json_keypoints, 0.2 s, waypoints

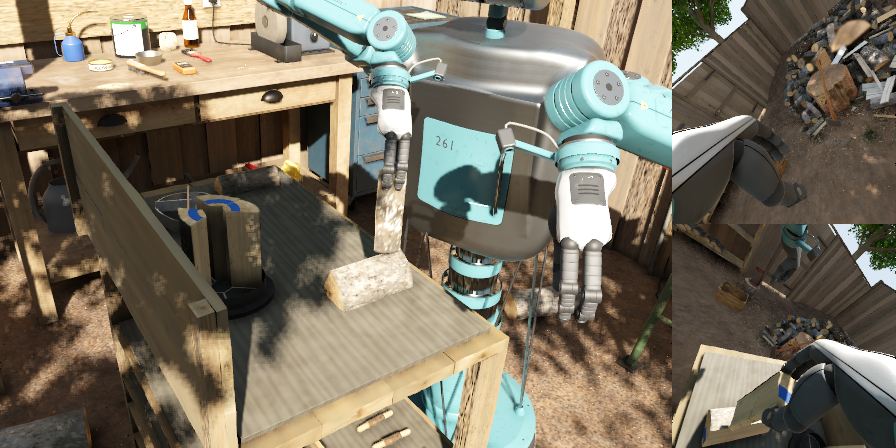R 418 13 232, 0 1 -100, 82 57 0, 44, tips 14 15 124, 22 73 126, 4 75 125. L 586 351 243, 3 8 -100, -87 -48 -7, 47, tips 16 -15 125, 21 -78 126, 4 -78 126. Base. Camera 1174 482 620, -69 -54 -48, -62 78 2
{"right": {"points": [417.7, 12.1, 352.3, 391.5, -5.3, 232.1, 444.1, 30.9, 232.4], "thumb": [14.5, 15.0, 124.2], "index": [21.6, 73.0, 125.6], "middle": [3.5, 74.8, 125.4]}, "left": {"points": [582.7, 340.8, 362.2, 557.0, 334.6, 240.3, 615.9, 367.1, 244.9], "thumb": [15.6, -15.3, 124.7], "index": [21.2, -77.9, 125.5], "middle": [3.8, -77.6, 125.6]}, "base": [0.0, 0.0, 0.000]}

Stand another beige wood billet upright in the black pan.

{"right": {"points": [420.3, -26.9, 352.9, 398.2, -36.8, 232.9, 442.7, -16.5, 233.0], "thumb": [15.3, 30.3, 121.7], "index": [20.9, 65.0, 123.3], "middle": [3.9, 69.3, 124.4]}, "left": {"points": [582.4, 340.7, 362.5, 556.8, 334.5, 240.7, 615.8, 367.1, 245.3], "thumb": [15.7, -15.4, 124.7], "index": [21.1, -78.6, 125.5], "middle": [3.8, -77.7, 125.6]}}
